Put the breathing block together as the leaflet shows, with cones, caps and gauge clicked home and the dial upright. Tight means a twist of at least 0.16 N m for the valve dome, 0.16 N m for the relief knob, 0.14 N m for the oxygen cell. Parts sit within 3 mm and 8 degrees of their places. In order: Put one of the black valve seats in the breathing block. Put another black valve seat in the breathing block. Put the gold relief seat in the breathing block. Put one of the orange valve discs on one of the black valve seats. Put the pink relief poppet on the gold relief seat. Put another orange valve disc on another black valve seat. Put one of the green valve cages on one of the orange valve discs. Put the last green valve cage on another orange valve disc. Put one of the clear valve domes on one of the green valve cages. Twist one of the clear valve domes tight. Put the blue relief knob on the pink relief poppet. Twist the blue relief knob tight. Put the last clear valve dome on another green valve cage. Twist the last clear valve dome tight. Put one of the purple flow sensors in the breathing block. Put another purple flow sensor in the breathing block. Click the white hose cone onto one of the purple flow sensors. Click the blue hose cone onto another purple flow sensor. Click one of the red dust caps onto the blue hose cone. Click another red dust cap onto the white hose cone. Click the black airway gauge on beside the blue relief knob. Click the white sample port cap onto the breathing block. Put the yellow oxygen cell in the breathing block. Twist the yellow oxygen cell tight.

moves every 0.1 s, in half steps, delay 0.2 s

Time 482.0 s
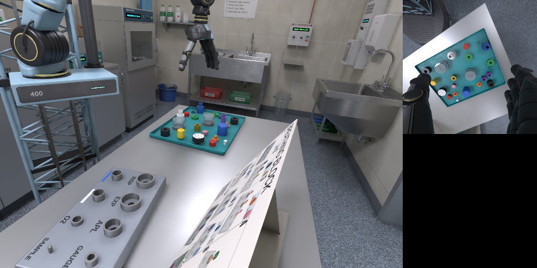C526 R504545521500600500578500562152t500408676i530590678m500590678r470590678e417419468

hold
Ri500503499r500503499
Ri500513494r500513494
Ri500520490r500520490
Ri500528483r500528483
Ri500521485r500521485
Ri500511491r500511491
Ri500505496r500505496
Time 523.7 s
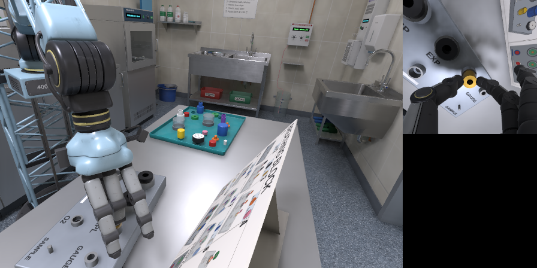C526 R465590335509599489565486425023t500476675i530596676m500522678r470595676e394451411

hold
hold
hold
R501504498
R500508500
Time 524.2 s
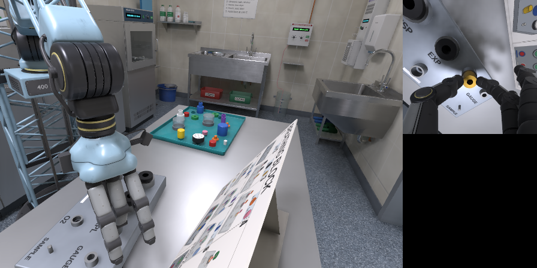C526 R465591335504600495566493425023t500476675i530596676m500522678r470595676e396456408

R500512500
R500512500t500509497m500485495
R500508500t500503499m500495499
Rt500499500m500501500
hold
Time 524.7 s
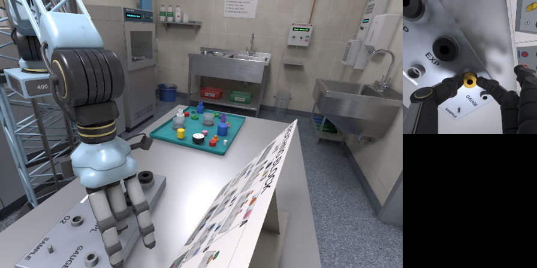C526 R465593335504600495566494425023t500476675i530596676m500522678r470595676e397457407

R500500500t500499500
Rt500499500m500500499
Rt500497500m500503500
Rt500494500i500510495m500505500r500510495
Rt500494500i500517490r500518490
R500498500t500497500i500516490r500519489
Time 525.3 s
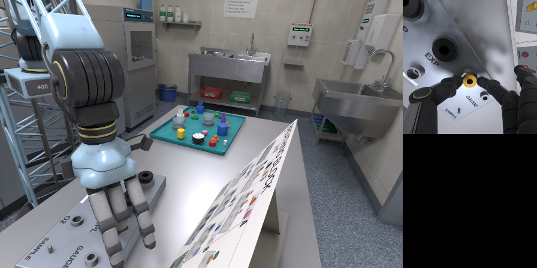C526 R465594335504600495566493425028t500473676i530596676m500525678r470595676e397457407

R500488500i500515490r500516489
R501476503t500501500i500515488m500498500r500514489
R506464516t500505500m500495500e489478511
R516462535500496500500e492472518
R530474564500490500500t500505500m500495500
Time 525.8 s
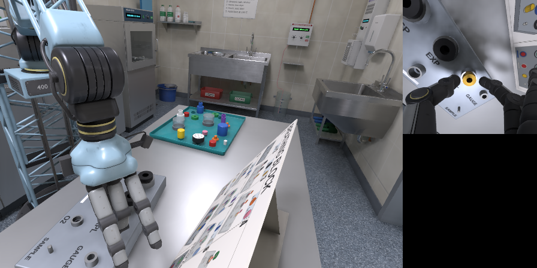C526 R466591335504600494566493425037t500469676i530620661m500529678r470619662e396456408

R545490590500484500500t500505500m500496500
R554500609500482500500t500502499i500505496m500497499
R556500614500482500500t500506498i500502498m500490497r500495504
R557500619502482501500t500499500i500505496m500500501r500501500
R557498617502482501500t500504500i500503498m500495499r500499501
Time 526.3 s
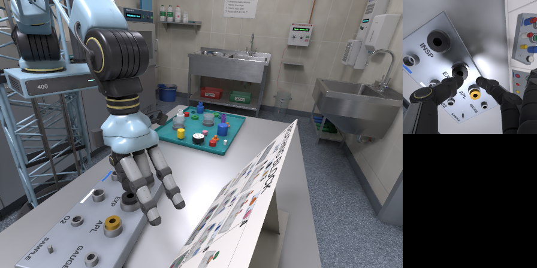C526 R474586353505600494572493431024t500475675i530620661m500522678r470624657e398448416

R557500617502482501500t500498501i500505495m500504501r500503498
R557498617500482500500t500500501i500503497m500503501
R557500619501480498500
R557500619501480498500
R557498617500482500500
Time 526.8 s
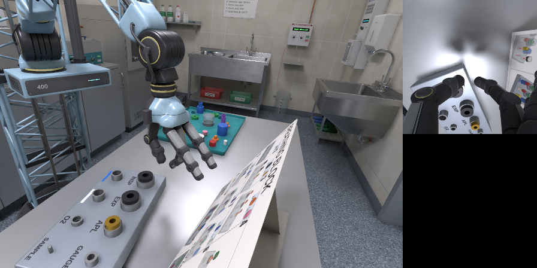C526 R489586383505600495583493444020t500477675i530624658m500520677r470625657e406443429

R557498617500482500500e531498539
R559500618502482501500
R556502614502482501500
R557500617501480498500
R557500617501480498500
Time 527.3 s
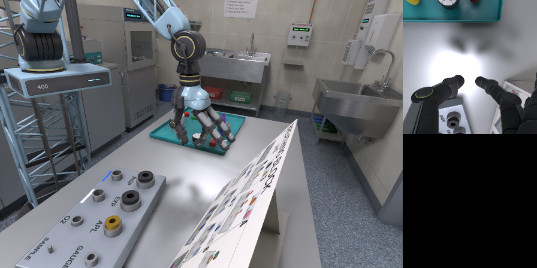C526 R502586411506600496590493458021t500477676i530625657m500521678r470625657e414441440

R557498617500482500500
R558500615500482500500
R554502614500482500500
R547506600501484498500
R535524573501488498500
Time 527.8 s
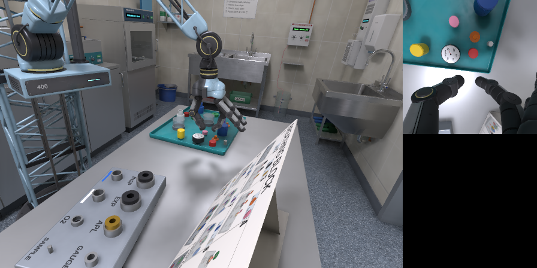C526 R518586444507600498597493475021t500477676i530625657m500521678r470625657e423443453

R521544543500492500500
R509546519
R502534505
R499516502
R498506499
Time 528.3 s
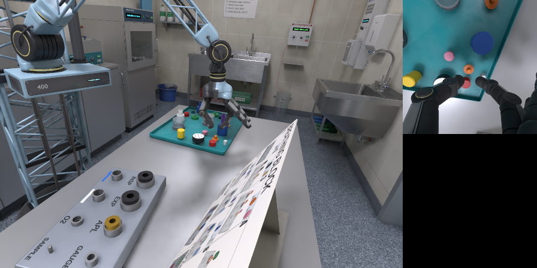C526 R526593461507600498599493484021t500477676i530625657m500521678r470625657e432449459

hold
hold
hold
hold
R500506500
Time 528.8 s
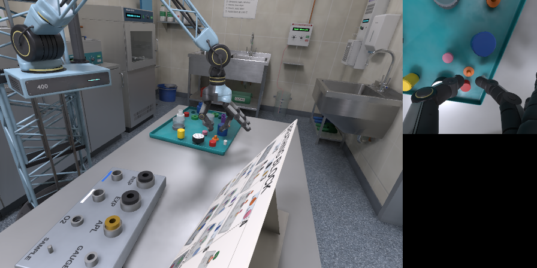C526 R526595461507600498599493484021t500477676i530625657m500521678r470625657e433450459

R500514500
R502526501
R502532501
R500532500e512520488
R498526499e507516488
R499516497e505510493
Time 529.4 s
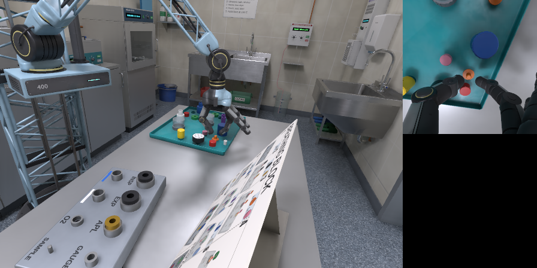C526 R526600462507600498599493484021t500477676i530625657m500521678r470625657e435453459

R500508500e502504501
hold
hold
Rt500502500m500498500
Rt500505500m500495500
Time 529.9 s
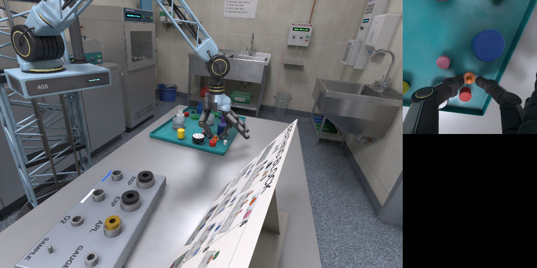C526 R526604461507600498598493484021t500477676i530625657m500521678r470625657e436455458

Rm500495500
Rt500505500m500495500
Rt500505500m500495500
Rt500505500m500494500
Rt500501500m500498499
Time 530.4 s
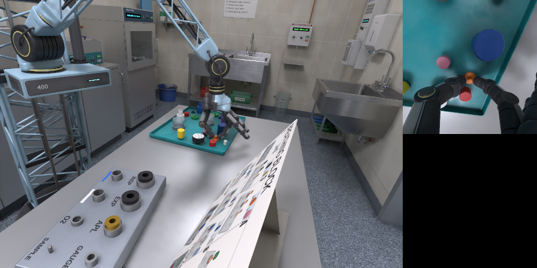C526 R526604461507600498598493484012t500481676i530625657m500516678r470625657e436455458

Rt500502499i500498502m500493497r500499501
Rt500505497i500493506m500489495r500495504
Rt500507497i500493506m500488495r500492507
Rt500508497i500492506m500487495r500493506
Rt500507498i500492506r500492506
